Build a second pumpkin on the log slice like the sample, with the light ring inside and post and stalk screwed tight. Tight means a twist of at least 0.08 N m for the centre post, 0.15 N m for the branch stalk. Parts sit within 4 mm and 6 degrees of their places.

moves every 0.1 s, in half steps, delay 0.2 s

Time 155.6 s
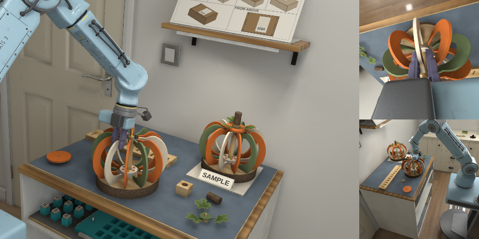C521 R468614484492599485411500546016e418511461

R503488499
R502468501
R499448502
R489446510501494498500
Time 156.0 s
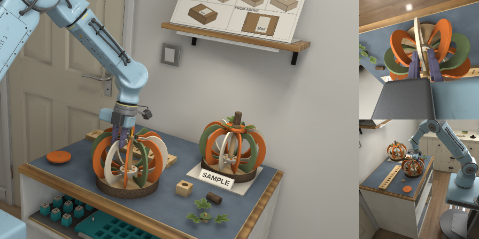C521 R468612484492599485412500547016e418511460

R477456522503486499500
R453474547504476500500
R431488565505466498540
R419508577506460496540
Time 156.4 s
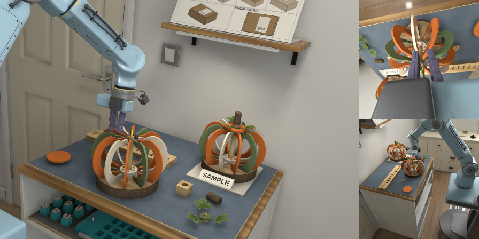C521 R464601488494599486408500540016e413506456

R414526582508456497540
R419548577509458500540
R425562574508462501533
R430574567506466501500
